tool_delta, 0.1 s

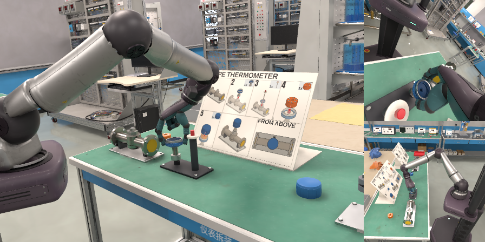R -50 327 1002, 0 100 0, -98 0 22, 52, tips 15 14 124, 24 81 125, 6 80 126, -10 41 57, -22 42 51. Base. Camera 1214, -2 26 97, 100 8 0

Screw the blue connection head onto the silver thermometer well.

R489519455500500515485t501517497i500492499m500492498r500502499l501499500 B500500500
